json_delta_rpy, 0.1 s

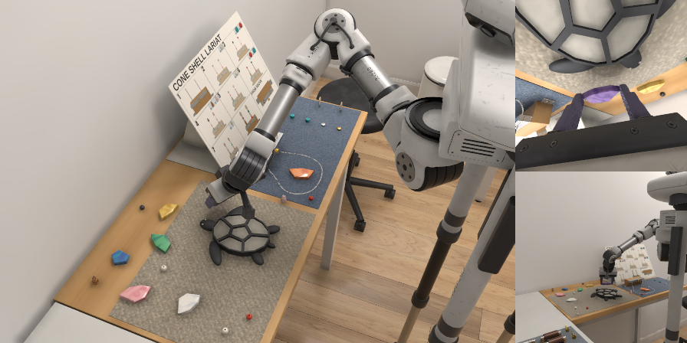R 694 -20 51, 42 -28 -87, 57 82 1, 61. Base. Camera 351 832 1040, 20 -69 -70, -96 -28 0

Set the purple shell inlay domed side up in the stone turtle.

{"arm": {"position": {"x": -0.7, "y": 3.7, "z": 6.7}, "rotation": {"roll": 1.1, "pitch": 1.8, "yaw": 0.5}, "grip": 0.46}}
